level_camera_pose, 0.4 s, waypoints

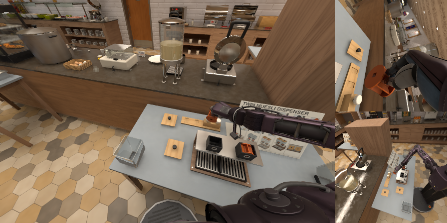R 237 421 390, 11 83 54, -77 -28 58, 0, tips 11 32 104, 20 41 105, 4 44 105, -8 35 47, -18 35 43. Base. Head -14 46. Camera 713, 0 72 70, 100 0 0
R559605348511583554423472558000t500500500i500500500m500500500r500500500l500500500 B500500500 E500500

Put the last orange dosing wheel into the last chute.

R559609332509592538415488551000t504517493i498494497m500492496 E501500
